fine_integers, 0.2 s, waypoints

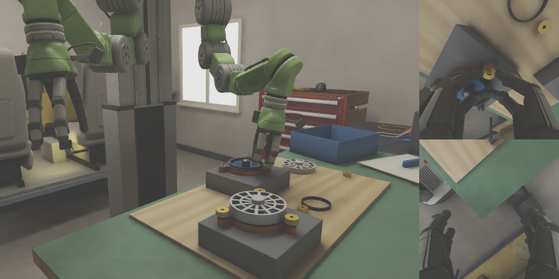R 357 -502 236, 15 2 -99, 78 -61 11, 126, tips 18 -74 147, 18 74 147, -18 74 147, -18 -74 147. L 476 -41 98, -13 -10 -99, 63 -78 0, 18, tips 19 17 146, 18 -17 146, -18 -6 143, -18 6 142. Base. Camera 907 -726 351, -65 72 -23, 74 67 1
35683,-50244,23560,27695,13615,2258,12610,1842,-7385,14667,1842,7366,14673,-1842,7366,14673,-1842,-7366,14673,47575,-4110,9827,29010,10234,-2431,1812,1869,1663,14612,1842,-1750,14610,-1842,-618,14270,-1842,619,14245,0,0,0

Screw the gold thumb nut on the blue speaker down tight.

35710,-50252,23539,27699,13617,2257,12610,1842,-7381,14669,1842,7362,14675,-1842,7362,14675,-1842,-7362,14674,47515,-4042,9756,29171,9866,-2454,363,1869,1363,14512,1842,-1349,14510,-1842,-518,14270,-1842,519,14245,4,-1,0
